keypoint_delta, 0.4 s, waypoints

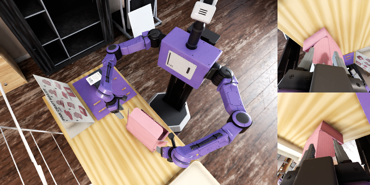R -92 1005 426, 38 90 -20, -5 24 97, 56. L 158 1005 206, -26 90 35, -97 -25 -8, 56. Base. Camera 2000, 2 87 50, 100 -2 0

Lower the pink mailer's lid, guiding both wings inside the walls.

R512503496501500499500500499 L495503508500502499501501498 B500500500
